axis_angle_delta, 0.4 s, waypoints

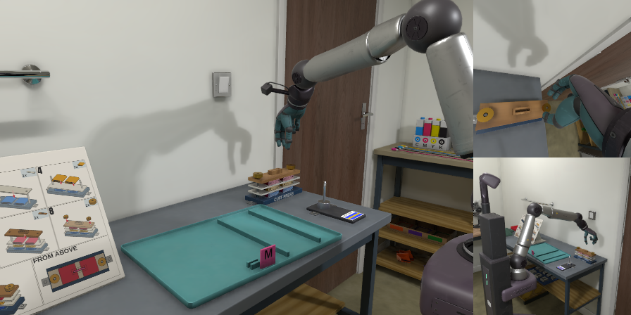R 651 -100 159, 0 0 -100, 85 -53 0, 37, tips 15 20 124, 24 73 126, 7 73 125, -10 40 66, -22 39 59. Base. Camera -50 785 355, 70 -68 -21, -70 -72 0

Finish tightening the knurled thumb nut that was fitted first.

position: 0.0 3.6 1.6; rotation: 0.01 -0.01 1.00 28.2; gripper: 3.8; thumb: 0.0 0.0 0.0; index: 0.0 0.0 0.0; middle: 0.0 0.1 0.0; ring: 0.0 0.0 -0.1; little: 0.0 0.0 0.0
base: 0.0 0.0 0.0
